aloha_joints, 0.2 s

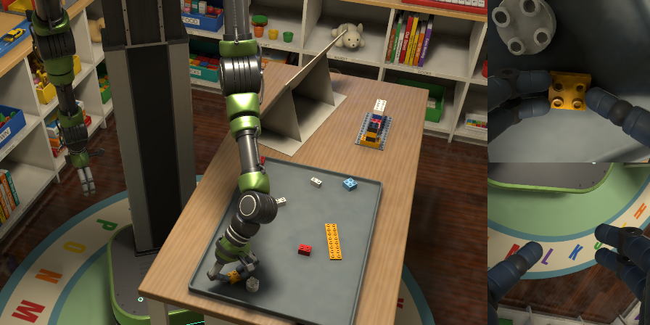R joints -11 -29 30 0 -18 0, -78 -253 627, 38 8 -92, 90 19 39, 45, tips 0 -32 145, 12 30 147, -12 30 147. L joints -5 17 46 45 -57 86, 532 122 788, 0 2 -100, 26 -96 -2, 26, tips 0 21 130, 12 -21 131, -12 -21 131. Torso joints 803. Base. Camera 1442 -87 1989, -73 19 -65, 24 97 1
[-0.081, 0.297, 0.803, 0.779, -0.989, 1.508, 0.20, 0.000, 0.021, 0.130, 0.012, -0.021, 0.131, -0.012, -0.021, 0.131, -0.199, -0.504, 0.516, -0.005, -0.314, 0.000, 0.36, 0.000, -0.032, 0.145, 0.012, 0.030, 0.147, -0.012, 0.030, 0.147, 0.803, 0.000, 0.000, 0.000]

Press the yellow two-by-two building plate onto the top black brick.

[-0.082, 0.298, 0.796, 0.780, -0.986, 1.506, 0.08, 0.000, 0.018, 0.128, 0.012, -0.019, 0.130, -0.012, -0.019, 0.130, -0.199, -0.506, 0.520, -0.005, -0.316, 0.000, 0.36, 0.000, -0.032, 0.145, 0.012, 0.031, 0.147, -0.012, 0.031, 0.147, 0.803, 0.000, 0.000, 0.000]
